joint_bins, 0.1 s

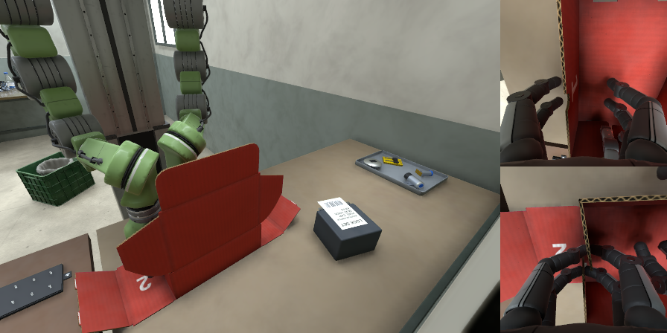R joints -12 0 30 72 136 126 58, 495 -111 35, 0 1 -100, 1 100 1, 0, tips 18 1 143, 18 14 144, -18 6 141, -18 -7 141. L joints -28 -1 37 63 134 134 -20, 434 -8 42, -11 0 -99, 99 0 -11, 68, tips 18 42 146, 18 -41 146, -18 -42 147, -18 43 146. Torso joints 822. Base. Camera 887 -160 488, -69 53 -50, 61 80 1

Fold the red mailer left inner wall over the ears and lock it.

128 129 127 127 129 127 129 0 128 128 128 128 128 128 128 128 128 128 128 128 127 124 137 128 120 139 121 142 128 128 128 128 128 128 128 128 128 128 128 128 128 128 128 128
